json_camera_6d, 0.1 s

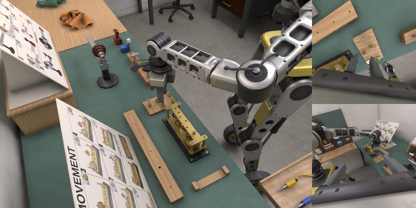R 81 -463 888, 11 92 -38, -99 11 -3, 110. L 22 -31 871, 6 68 73, 24 -72 65, 34. Base. Camera 1536, -6 -68 -73
{"right": {"position": [0.081, -0.463, 0.888], "rotation": [-0.010, -0.383, -0.924, -0.993, 0.109, -0.035], "gripper": 0.110}, "left": {"position": [0.022, -0.031, 0.871], "rotation": [-0.969, -0.133, 0.209, 0.239, -0.723, 0.648], "gripper": 0.034}, "base": [0.000, 0.000, 0.000]}

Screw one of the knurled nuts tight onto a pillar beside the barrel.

{"right": {"position": [0.081, -0.463, 0.888], "rotation": [-0.010, -0.383, -0.924, -0.993, 0.109, -0.035], "gripper": 0.110}, "left": {"position": [0.023, -0.026, 0.876], "rotation": [-0.969, -0.134, 0.208, 0.239, -0.723, 0.648], "gripper": 0.024}, "base": [0.000, 0.000, 0.000]}
